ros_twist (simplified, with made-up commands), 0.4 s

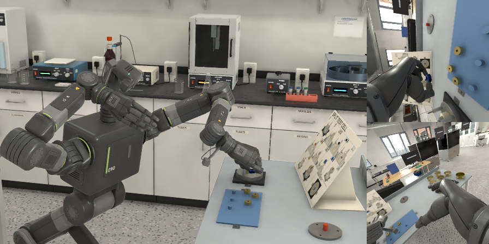R 369 -140 372, 52 63 -58, 82 -56 12, 96, tips 15 -12 123, 21 106 124, 4 106 125, -13 107 122, -28 104 102. L 540 260 103, 7 68 -73, -100 10 -1, 10, tips 17 -29 106, 18 -64 107, 7 -44 68, -10 -41 60, -21 -40 55. Base. Camera 1323 -1306 819, -55 78 -29, 81 58 1

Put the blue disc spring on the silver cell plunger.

right_twist: {linear: {x: -0.001, y: 0.002, z: 0.000}, angular: {x: 0.00, y: 0.00, z: 0.00}}
right_gripper: {position: 0.096}
right_thumb: {thumb_x: 0.000, thumb_y: 0.000, thumb_z: 0.000}
right_index: {index_x: 0.000, index_y: 0.000, index_z: 0.000}
right_middle: {middle_x: 0.000, middle_y: 0.000, middle_z: 0.000}
right_ring: {ring_x: 0.000, ring_y: 0.000, ring_z: 0.000}
right_little: {little_x: 0.000, little_y: 0.000, little_z: 0.000}
left_twist: {linear: {x: -0.115, y: 0.202, z: 0.036}, angular: {x: -0.01, y: 0.00, z: 0.04}}
left_gripper: {position: 0.008}
left_thumb: {thumb_x: 0.000, thumb_y: 0.000, thumb_z: 0.000}
left_index: {index_x: 0.000, index_y: 0.000, index_z: 0.000}
left_middle: {middle_x: 0.000, middle_y: 0.000, middle_z: 0.000}
left_ring: {ring_x: 0.000, ring_y: 0.000, ring_z: 0.000}
left_little: {little_x: 0.000, little_y: 0.000, little_z: 0.000}
cmd_vel: {linear: {x: 0.000, y: 0.000}, angular: {z: 0.000}}
